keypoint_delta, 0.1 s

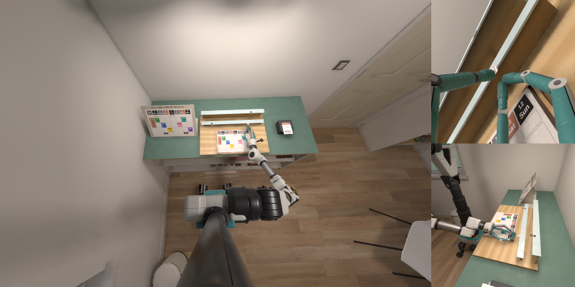R 288 1130 613, -3 21 98, 1 98 -21, 8, tips 0 -19 198, 5 2 198, -5 2 198. Base. Camera 1194, 0 93 38, 100 0 0

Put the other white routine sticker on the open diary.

R497500510500504499500495501t500500500i497500499m502499499 B500500500
